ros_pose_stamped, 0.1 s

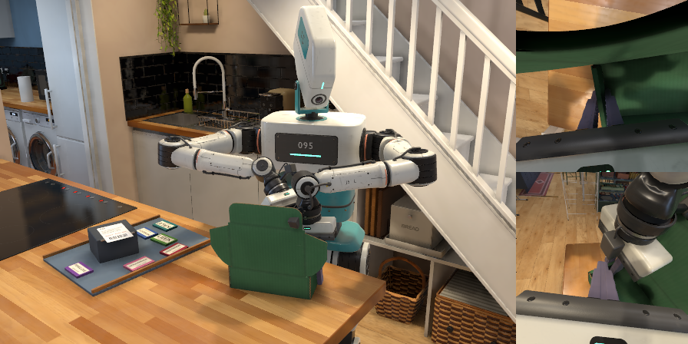R 444 97 1031, 42 66 -62, 84 -54 -1, 0. L 489 116 956, 0 11 -99, 2 -99 -11, 14. Base. Camera 1602 373 1608, -90 -33 -30, -34 94 -2
right_pose: {position: {x: 0.4439, y: 0.0966, z: 1.0311}, orientation: {x: -0.791, y: -0.429, z: -0.381, w: 0.210}}
right_gripper: {position: 0.0000}
left_pose: {position: {x: 0.4888, y: 0.1160, z: 0.9556}, orientation: {x: -0.998, y: -0.008, z: -0.001, w: 0.057}}
left_gripper: {position: 0.0138}
base: {forward: 0.0000, left: 0.0000, turn_left: 0.000}

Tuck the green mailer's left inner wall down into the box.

right_pose: {position: {x: 0.4478, y: 0.1065, z: 1.0199}, orientation: {x: -0.783, y: -0.432, z: -0.391, w: 0.218}}
right_gripper: {position: 0.0003}
left_pose: {position: {x: 0.4888, y: 0.1165, z: 0.9546}, orientation: {x: -0.998, y: -0.008, z: -0.001, w: 0.062}}
left_gripper: {position: 0.0121}
base: {forward: -0.0001, left: 0.0000, turn_left: 0.000}
